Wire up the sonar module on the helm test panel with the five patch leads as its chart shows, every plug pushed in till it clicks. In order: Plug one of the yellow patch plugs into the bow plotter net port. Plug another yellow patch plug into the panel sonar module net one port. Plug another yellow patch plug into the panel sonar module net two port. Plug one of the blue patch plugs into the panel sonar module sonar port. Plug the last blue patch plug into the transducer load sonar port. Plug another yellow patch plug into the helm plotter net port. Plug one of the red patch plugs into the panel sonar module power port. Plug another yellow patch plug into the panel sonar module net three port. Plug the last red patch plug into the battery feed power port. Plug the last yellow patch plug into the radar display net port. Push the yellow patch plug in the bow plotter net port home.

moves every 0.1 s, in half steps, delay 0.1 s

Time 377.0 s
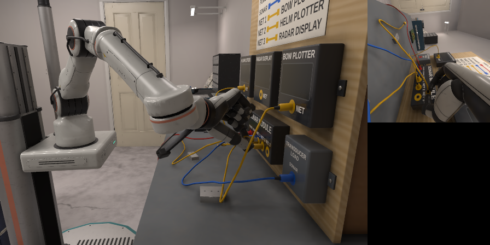C514 R546548401580558518504464593002t524550654i526581656m509564588r486562578l468560571e438483429

hold
R515526513500498498500
R528548527499496496500
R533558532499494494500t502510495m500500501r500500501l501500501
R530552526499494494500
R526532515t502512494i501491496
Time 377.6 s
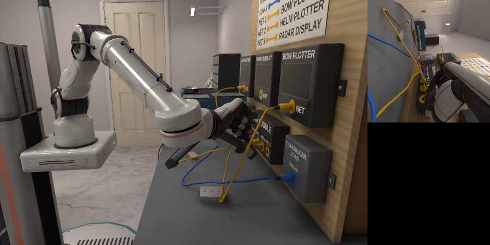C514 R550555405581555520501465594002t524550654i526581656m509564588r486562579l468560572e442487428

R522512506
R513502501500500500500
Rt502509496i501494498r500500499
hold
hold
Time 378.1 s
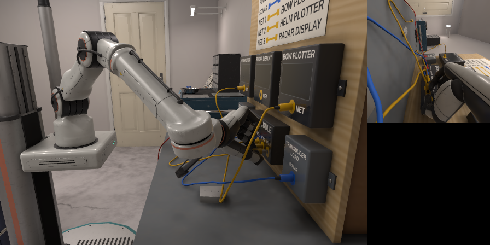C514 R554559408581554522499465593002t524550654i526581656m509564589r486561579l469560572e445490428

Ri501493497
hold
R502504500
hold
R502504500
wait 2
R504502501500498500500
R508502500
R512504499
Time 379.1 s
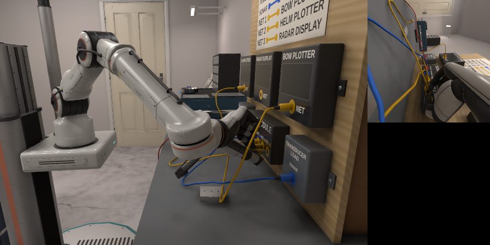C514 R554559408581554522498464593002t524550654i526581656m509564589r486561579l469560572e445491428

R516504499
R516502499
R513502501
R511502502500500500500t502511495i502492497
Rt502513494i502490496
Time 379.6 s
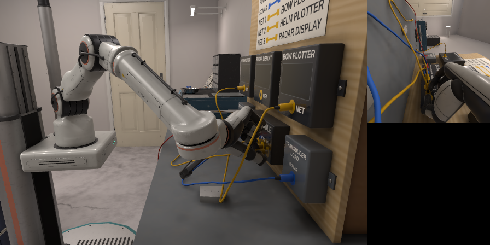C514 R556559407581554523498464593002t524550654i526581656m509564589r486561579l469560572e446493427

Rt502515492i502488494
Rt502517491i502486493
R508502500t503520490i503484492
R512502499
R516502501t502520490
